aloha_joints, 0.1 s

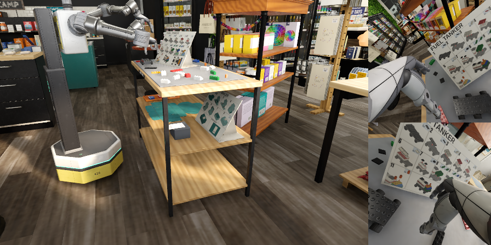R joints 60 47 -61 126 40 -105 97, 611 -146 967, 0 -1 -100, 95 -31 0, 54, tips 11 2 134, 17 97 136, 7 47 80, -11 44 71. L joints 97 52 -78 113 68 -81 85, 671 70 1126, 0 0 -100, -100 0 0, 104, tips 9 10 133, 25 -112 135, 7 -113 135, -11 -113 131. Torso joints 698. Base. Camera -261 -1978 1167, 50 78 -38, 84 -55 -2
[1.692, 0.901, -1.356, 1.971, 1.179, -1.413, 1.486, 1.00, 0.009, 0.010, 0.133, 0.025, -0.112, 0.135, 0.007, -0.113, 0.135, -0.011, -0.113, 0.131, 1.055, 0.827, -1.061, 2.204, 0.690, -1.836, 1.691, 0.52, 0.011, 0.002, 0.134, 0.017, 0.097, 0.136, 0.007, 0.047, 0.080, -0.011, 0.044, 0.071, 0.698, 0.000, 0.000, 0.000]

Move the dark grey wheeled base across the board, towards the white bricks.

[1.691, 0.902, -1.356, 1.972, 1.178, -1.412, 1.487, 1.00, 0.009, 0.010, 0.133, 0.025, -0.112, 0.135, 0.007, -0.113, 0.135, -0.011, -0.113, 0.131, 1.175, 0.728, -1.202, 2.148, 0.721, -1.827, 1.824, 0.55, 0.010, 0.001, 0.134, 0.016, 0.100, 0.136, 0.007, 0.047, 0.081, -0.010, 0.044, 0.072, 0.699, 0.000, 0.000, 0.000]
